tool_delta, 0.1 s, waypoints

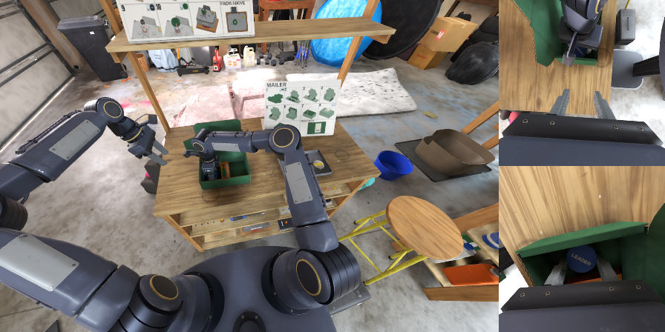R -174 659 466, 0 100 0, -5 0 100, 56. L -328 481 421, 34 94 6, 19 0 -98, 46. Base. Head -12 52. Camera 1561, 0 79 62, 100 0 0

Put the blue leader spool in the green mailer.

R500500498500500500510 L500500500500500500500 B500500500 E501498
